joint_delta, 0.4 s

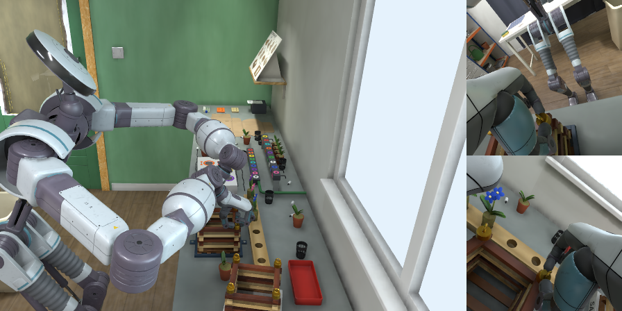R joints 100 44 -84 118 42 -76 71, 698 -71 120, 0 0 -100, 99 12 0, 7, tips 23 38 133, 27 75 134, 9 56 78. L joints 106 36 -89 102 117 -90 -95, 566 58 116, 0 1 -100, 94 34 0, 8, tips 27 -38 133, 26 -76 135, 9 -56 79. Torso joints 443. Base. Camera 602 -1278 976, 5 91 -42, 100 -4 3

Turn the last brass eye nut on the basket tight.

R500499500499500500499493t505510497i501493498m500500500 L500498500499500497500492t498491496i502510495m500500500 B500500500
